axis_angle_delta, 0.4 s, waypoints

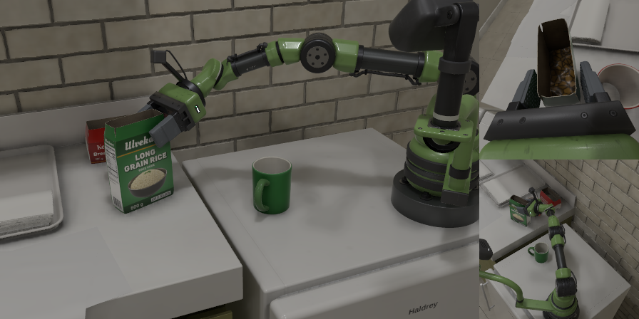R 506 267 140, 38 83 -41, 91 -41 1, 59. Camera -15 1004 518, 37 -81 -44, -91 -41 -1

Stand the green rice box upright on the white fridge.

position: 0.1 0.2 -0.1; rotation: 0.18 -0.67 -0.72 0.1; gripper: 5.5
